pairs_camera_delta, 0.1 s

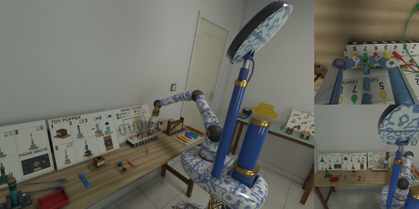R -52 232 1417, -23 94 26, -94 -15 -31, 16, tips 0 -17 146, 13 8 146, -14 8 146. Base. Camera 711, 13 -95 -29

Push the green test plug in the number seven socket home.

position x=+2 y=-12 z=-4 grip=+7 thumb thumb_x=+0 thumb_y=-3 thumb_z=+0 index index_x=+3 index_y=+2 index_z=+1 middle middle_x=-4 middle_y=+3 middle_z=+1
